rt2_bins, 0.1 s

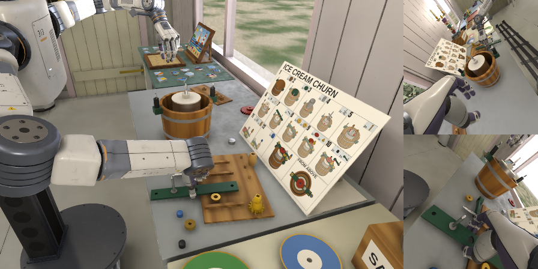R 507 -316 786, 6 -1 -100, 7 100 0, 32, tips 15 23 124, 23 70 125, 6 70 125, -10 40 63, -21 39 56. L 488 239 1012, 0 0 -100, -45 89 0, 35, tips 15 -22 125, 24 -72 126, 6 -71 125, -10 -40 66, -21 -39 60. Base. Camera 431 -895 1341, 15 83 -53, 98 -18 0

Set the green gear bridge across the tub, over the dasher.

0 128 129 134 128 128 128 210 128 128 128 128 128 128 128 128 128 128 128 127 128 128 127 128 128 128 128 128 128 163 128 128 128 128 128 128 128 128 128 128 128 128 128 128 128 128 128 128
